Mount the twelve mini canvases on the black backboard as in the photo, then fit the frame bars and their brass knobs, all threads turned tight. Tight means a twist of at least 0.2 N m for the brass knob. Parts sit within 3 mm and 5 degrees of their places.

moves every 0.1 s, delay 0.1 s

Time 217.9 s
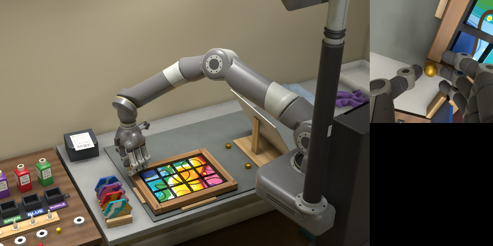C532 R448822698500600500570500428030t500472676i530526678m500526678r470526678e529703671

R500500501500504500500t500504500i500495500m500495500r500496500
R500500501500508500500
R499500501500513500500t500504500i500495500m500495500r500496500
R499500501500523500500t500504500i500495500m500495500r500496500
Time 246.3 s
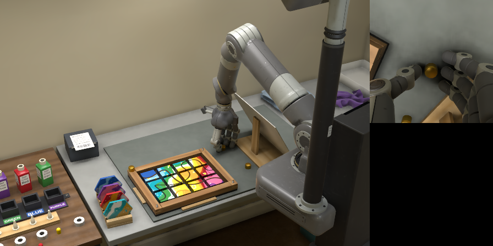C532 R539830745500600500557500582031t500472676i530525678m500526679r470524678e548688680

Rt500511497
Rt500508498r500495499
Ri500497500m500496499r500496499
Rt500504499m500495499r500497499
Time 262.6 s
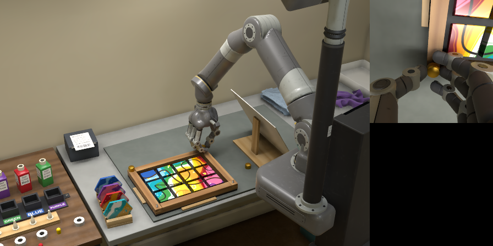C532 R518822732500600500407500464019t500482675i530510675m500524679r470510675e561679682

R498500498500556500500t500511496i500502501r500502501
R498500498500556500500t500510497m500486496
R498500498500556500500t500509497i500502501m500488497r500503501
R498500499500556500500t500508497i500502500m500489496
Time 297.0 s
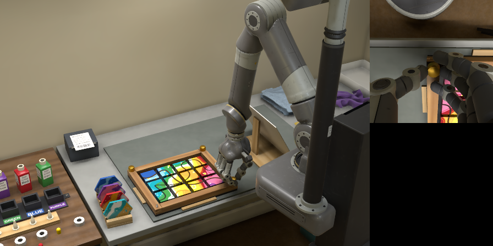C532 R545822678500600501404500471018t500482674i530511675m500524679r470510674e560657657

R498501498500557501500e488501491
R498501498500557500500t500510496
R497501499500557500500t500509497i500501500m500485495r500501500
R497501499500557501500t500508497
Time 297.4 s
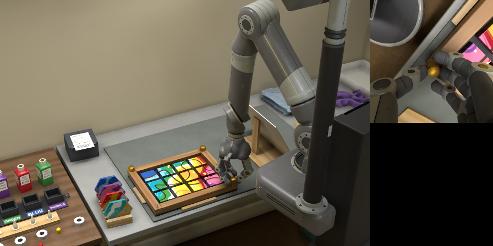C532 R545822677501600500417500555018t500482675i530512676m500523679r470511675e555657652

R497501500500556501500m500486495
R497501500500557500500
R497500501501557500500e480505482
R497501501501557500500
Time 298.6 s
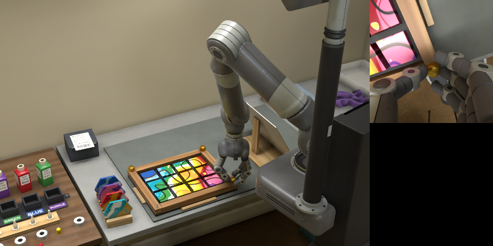C532 R543822677500600500600500494019t500482675i530512676m500524679r470511675e531666631

R501500502500553500500t500507498m500485495e482516481
R502500501500552499500r500501501
R502501501500552499500
R502501501500551500500
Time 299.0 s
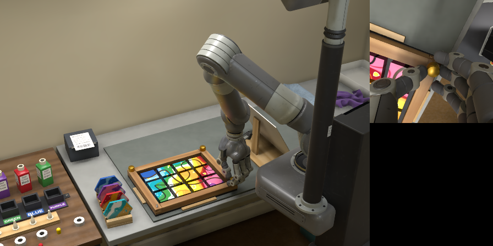C532 R543822678500600500571500429019t500481675i530513676m500524679r470512676e524673623

R502500500500545500500
R501500500500537500500
R501501500500522500500t500506498i500501501
Rr500501500
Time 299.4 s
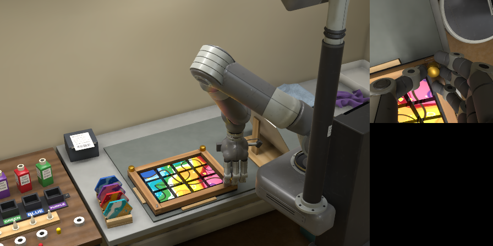C532 R543822678499600501505501400019t500481675i530513676m500524679r470512676e519678617

Rm500486495
R500500499499500499500
hold
R501501500
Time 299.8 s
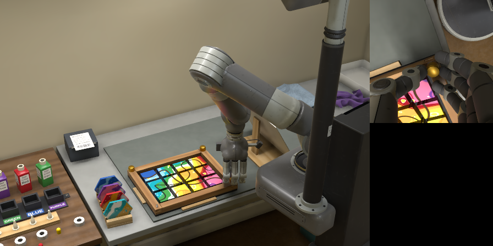C532 R543822678500600501502501400019t500481675i530514677m500523679r470513676e518679617

Rt500505499m500489496
R501500499500498500500t500502500m500496499
R501500499500497500500t500499500i500501500m500501500
R500501498500493500500t500498500i500502500m500502500r500502500
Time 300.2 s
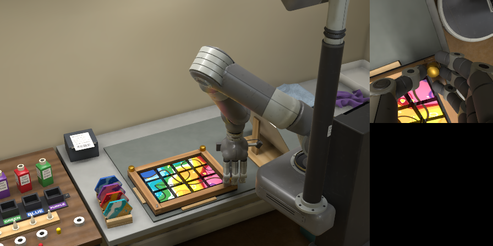C532 R544822678500600501504501400020t500480676i530514677m500524679r470513676e518679617

R500501498500488500500t500497500i500504500m500503500r500504500
R500500498499478500500t500497499i500505500m500505499r500505500
R500500499499467500500t500494500i500508501m500503500r500509501
R500500500500458500500t500495499i500508501m500500499r500509501
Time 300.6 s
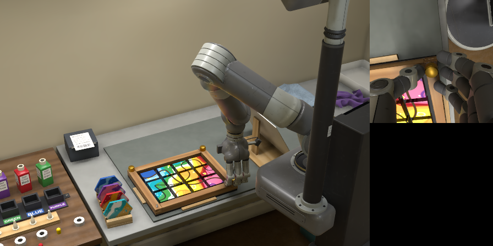C532 R544822677500600500531500405028t500476676i530518677m500527679r470517676e520677618

R501500500500452500500t500495500i500506501r500507501
R501499500500449500500t500498500r500504501
R500499501500449500500m500499500
R500500500500449500500t500501500m500499500
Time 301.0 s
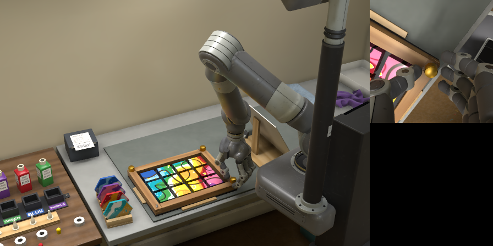C532 R544822677500600500587500451032t500471676i530525678m500527678r470525678e525671625

R500500500500448500500r500501500
R500500500500446500500
R500500501500445500500i500501500
R500500501500445500500
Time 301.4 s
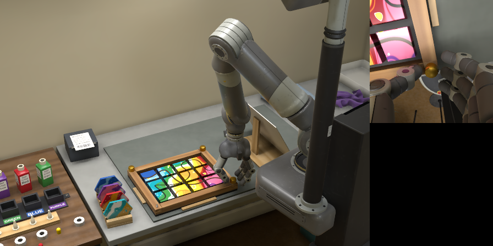C532 R544822677500600501595500531031t500472676i530525678m500526678r470526678e533665632

R500499500500444500500
R500499500499444500500
R500500500499444500500
R499500500500445500500
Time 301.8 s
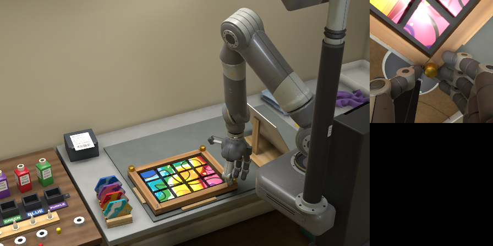C532 R544822678500600500537500593031t500472676i530526678m500526678r470526678e541661641

R500500500500445500500e515496513
R500500500500444500500
R500500500500444500500
R500500500500445500500
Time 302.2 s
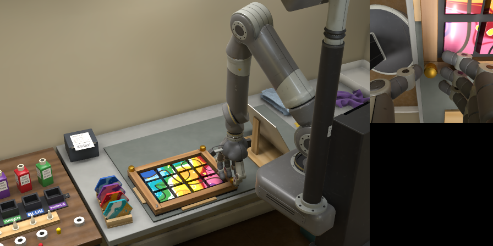C532 R543822678500600500453500588031t500472676i530526678m500526678r470526678e549658648

R500500499500445500500
R500500499500444499500
R500500500500444499500
R500500500500445500500
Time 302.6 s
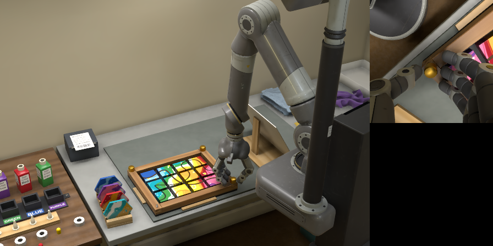C532 R543822677500600501402500520031t500472676i530526678m500526678r470526678e555657653

R500500500500445500500
R501500500500445500500
R500500499500445500500
R501500499500444499500
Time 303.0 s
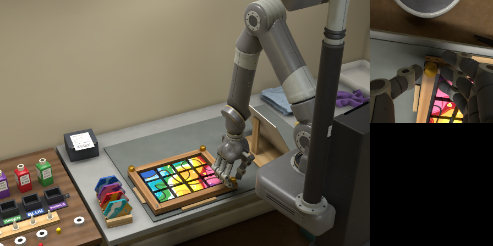C532 R543822677500600501421500438031t500472676i530526678m500526678r470526678e560657657

R501500500500444499500e508500507
R500500500500445500500
R500500500500445500500
R501500500500449500500e510501508
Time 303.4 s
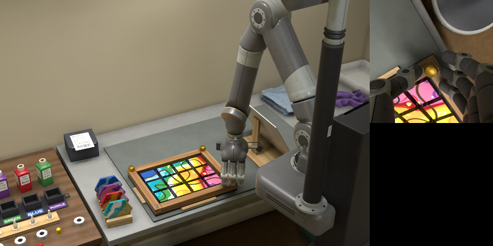C532 R544822677500600501486501401031t500472676i530526678m500526678r470526678e564657661

R500500500500457500500
R500500500500470500500
R500500501500486500500
hold
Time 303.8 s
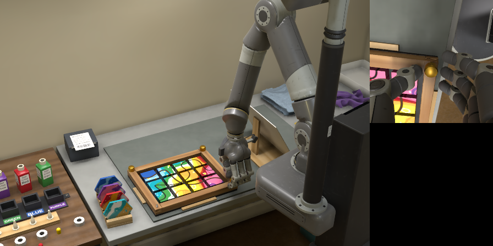C532 R544822677500600500552501414031t500472676i530526678m500526678r470526678e568658664

hold
hold
R500500500500502500500t500504500i500496500m500495500r500496500
R500500500500504500500
R499500501500508500500t500504500m500495500r500496500
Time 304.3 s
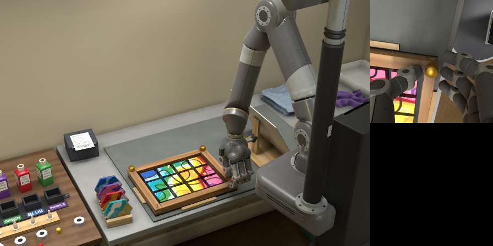C532 R544822677500600500551500414029t500473676i530525678m500525678r470525678e569658664

R499500501500513500500t500504500i500496500m500495500r500495500
R500500501500524500500t500504500i500496500m500499500
R500500501500535500500t500504500i500496500r500496500
R500500501500545500500t500502500i500499500m500496499r500499500
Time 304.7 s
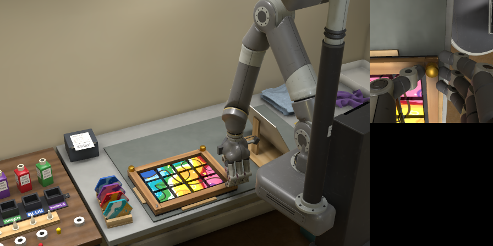C532 R544822678500600500530500405022t500477676i530520678m500522679r470520678e567658663

R501500500500552500500t500508497i500497499m500491498r500496499
R502499500500555500500t500515493i500494497m500487495r500493497
R502499500500556500500t500518492i500492497m500486495r500492497e489499490
R501500499500556500500t500518493i500493498m500485495r500493498
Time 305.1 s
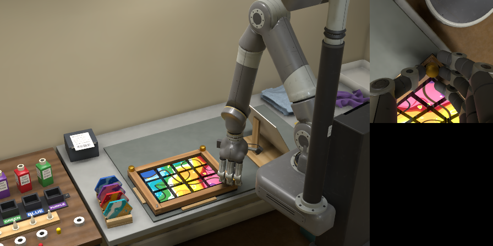C532 R544822678500600500455500411020t500479675i530517677m500522679r470516677e563657660

R500499498500556500500t500516494m500484495r500496499
R500499497500556500500m500483495
R499500497500556500500
R499500498500556500500t500514495
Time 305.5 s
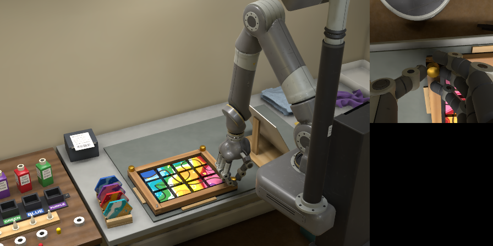C532 R545822678500600500402500478019t500481675i530510675m500523679r470509675e558657656

R498499498500556501500t500513495i500501500m500484495r500501500e488501488
R498499498500556501500t500511496i500502501m500485495r500501501
R498500499500555500500t500510496r500502501
R497500499500555500500i500502501m500486496
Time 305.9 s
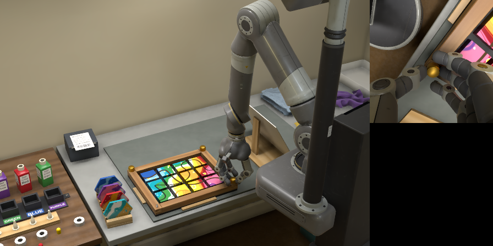C532 R545822677500600500421500561019t500481675i530510675m500523679r470510675e553658651

R497499499500556500500t500509497
R497499500500556500500m500487496r500501501
R497500500500556500500t500508497i500501500
R498500500500556500500
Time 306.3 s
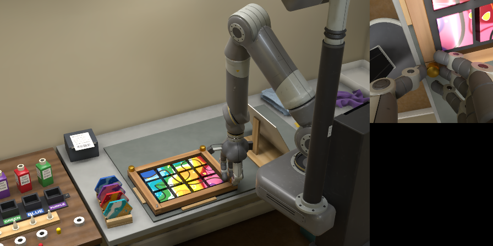C532 R544822677500600500496500600019t500480675i530512676m500523679r470511676e546659645

R498500501500556500500t500508497i500502501r500501500
R498500501501556500500m500488496
R498500501501555500500t500507498
R499500502500555500500r500501500
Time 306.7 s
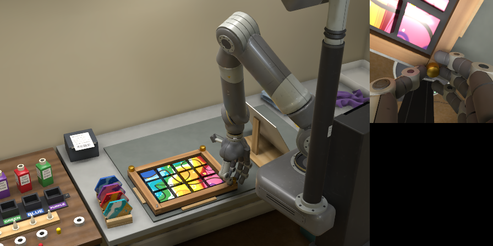C532 R543822677500600500574500567019t500480675i530513676m500523679r470512676e537663636

R499499502500554500500
R500500502500553500500
R500500501500553500500
R501500501500553500500m500487496
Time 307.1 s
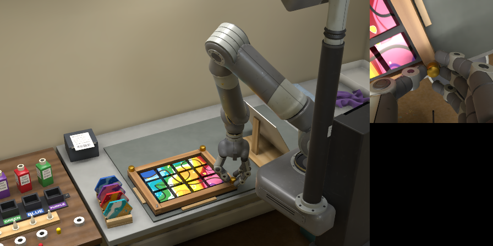C532 R543822677500600500599500489020t500480676i530514677m500523679r470513676e529668629

R501500501500551500500
R501500501500551500500t500506498
R501500501500551500500m500488496e484517482
R501500500500548500500
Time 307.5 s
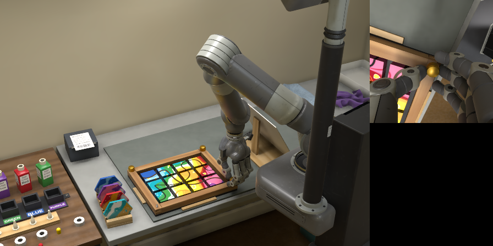C532 R543822678500600500560500420020t500480676i530514677m500523679r470513676e523674622

R501500500500542499500
R501500500500530500500
R501500500500514500500
hold
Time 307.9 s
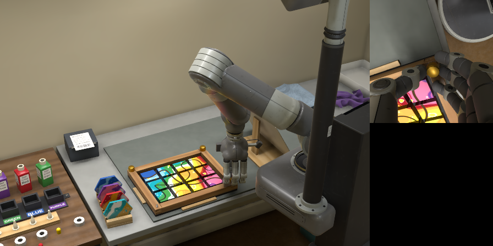C532 R543822678500600500502500400020t500480676i530514677m500523679r470513676e518680616

hold
R500499499500498500500t500505498m500490497
R500500499500496500500t500502499m500496499
R500500498500492500500t500499500m500501500r500501500
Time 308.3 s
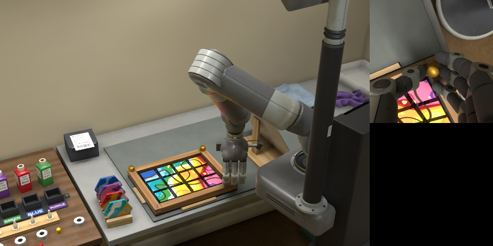C532 R543822678500600500499500400020t500480676i530514677m500523679r470513676e517680616

R500500498500486500500t500498500i500502500m500502500r500502500
R501500498500476500500t500497500i500504500m500504500r500504500
R501500499500466500500t500497500i500505500m500505500r500505500
R500500499500457500500t500495500i500509501r500509501
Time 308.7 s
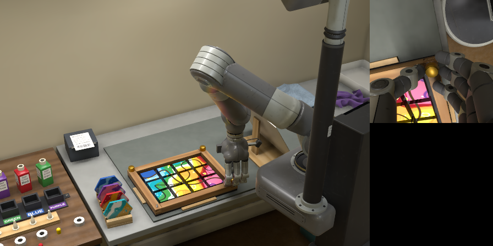C532 R544822677500600501523501403025t500476676i530515677m500525679r470515676e519678617

R500500500500452500500t500495499i500508501m500501499r500508501
R500500500500450500500m500499499r500507501
R501500501500448500500t500499500i500503501m500498499r500504501
R501499501500448499500
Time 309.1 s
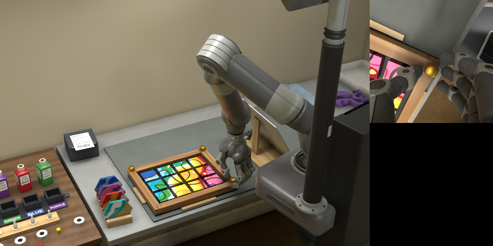C532 R544822677500600500581501441032t500472676i530524677m500527679r470523677e524672623

R500499500500447500500i500501500
R500500500500447500500i500501500
R500500501500447500500
R500500501500446500500
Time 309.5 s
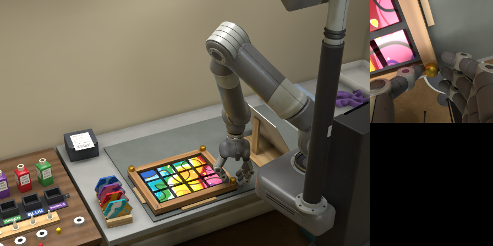C532 R544822677500600501598500520031t500472676i530525678m500526678r470525678e531666631

R500500500500445500500
R500500500500444499500
R500499500500444499500
R500500500499444500500
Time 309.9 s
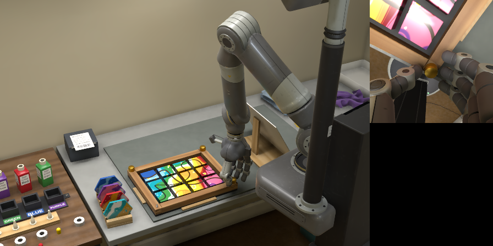C532 R544822678500600501549499587031t500472676i530526678m500526678r470525678e540662639

R500500500499444500500
R500500500500444500500
R499500499500444500500
R500500499499444500500
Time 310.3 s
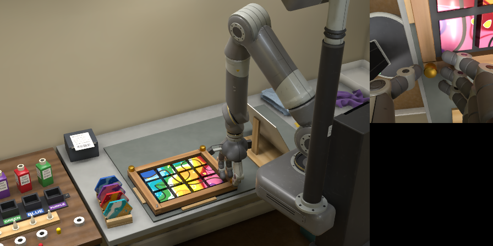C532 R543822678500600501464499593031t500472676i530526678m500526678r470525678e548659647

R500500500499445500500
R500500500500445500500
R500499500500445500500
R500499500500444500500e508499507
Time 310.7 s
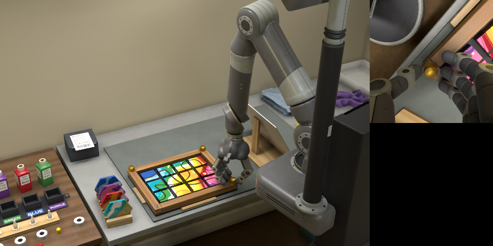C532 R543822677500600500405500532031t500472676i530526678m500526678r470525678e555658653

R500500500500444500500
R501501499500444500500
R501500499500444500500
R501500500500445500500
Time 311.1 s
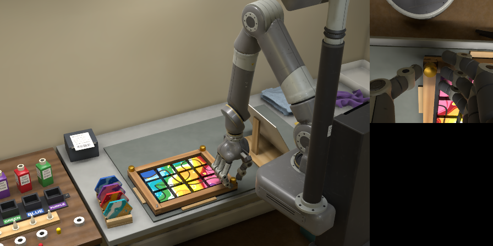C532 R543822677500600500410500457031t500472676i530526678m500526678r470525678e559657657

R500500500500445500500
R500500500500444500500
R501500500500444500500
R501500500500448500500
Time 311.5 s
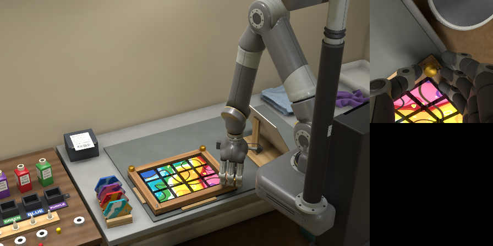C532 R543822677500600500486500401031t500472676i530526678m500526678r470525678e564657661

R500500500500457500500
R500500500501470500500
R500500500501486500500
hold
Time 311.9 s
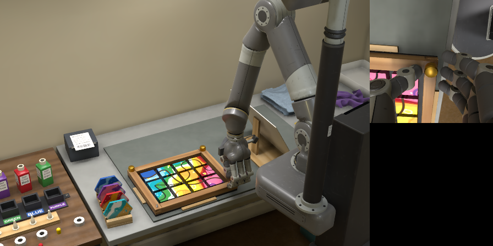C532 R544822677500600500550500413031t500472676i530526678m500526678r470525678e568658664

hold
R500500501500502500500t500505500i500495500m500494500r500495500
R500499501500504500500
R499500501500508500500t500505500m500494500r500495500
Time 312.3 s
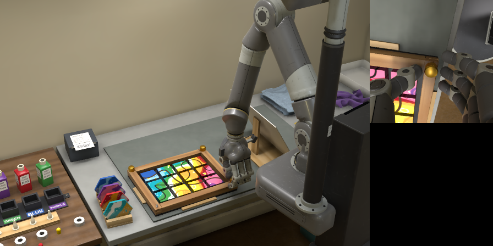C532 R544822677500600501552501415031t500472676i530526678m500526678r470525678e568658664

R499500501500514500500t500505500i500495500m500498500r500495500
R500500501500524500500t500502500i500499500m500498499r500499500e494500495
R500500501500534500500t500507497i500497499m500494498r500497499
R500500501500545500500t500513495i500495498m500490497r500494498
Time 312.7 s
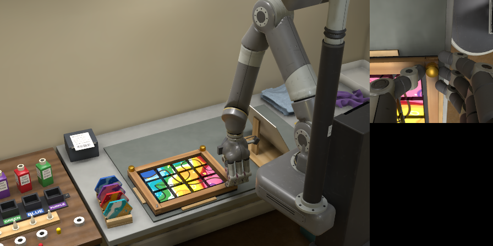C532 R544822678500600501530501405022t500477676i530519678m500523679r470519678e566658663

R501500500500553500500t500519492i500492497m500487496r500492497
R501499499500556500500t500517493m500486495r500493497
R501499499500556500500t500517493i500494498m500484495r500494498
R501500498500556501500r500497499e489499490
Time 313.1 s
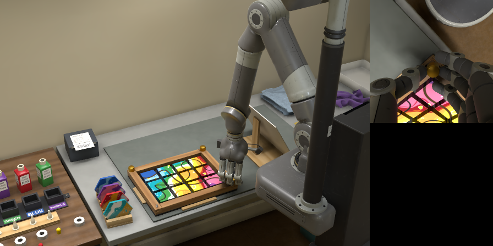C532 R544822678500600501455501411019t500481675i530513675m500523679r470512675e562657659

R500499498500556501500t500515494i500498500
R500499498500556500500t500514494m500484495
R499500498499556500500t500513495i500501501m500485495r500501501
R499499498500556500500t500511496i500502501r500502501
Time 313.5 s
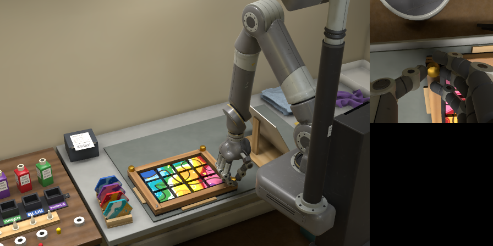C532 R545822678500600501402500478018t500481675i530510675m500523679r470509674e557657655

R498499498500556500500t500511496
R498500498500556500500t500510497m500486496r500502501
R498500499500555500500t500509497i500502501m500487496
R498499499500556500500
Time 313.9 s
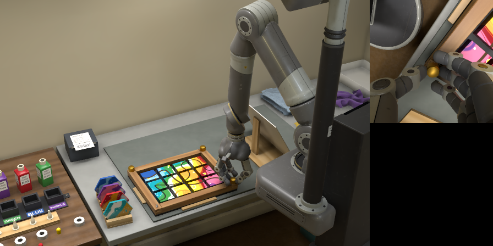C532 R544822677500600500421500561019t500481675i530512676m500523679r470511675e552658651

R498500499500556500500m500488496r500501500
R498500500500556501500t500508497i500501500r500502500e481505482
R498500500500556500500t500507497i500501500m500489497
R498500500500556500500m500488496
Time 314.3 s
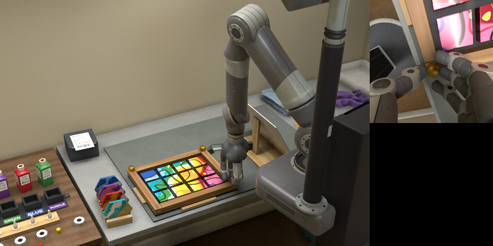C532 R544822677500600500496500600019t500480675i530513676m500523679r470512676e545660644

R498500501501556500500
R499500501501556500500t500508497m500487496
R499500501500556500500t500510497i500499500r500499500
R499499502500555500500t500510496
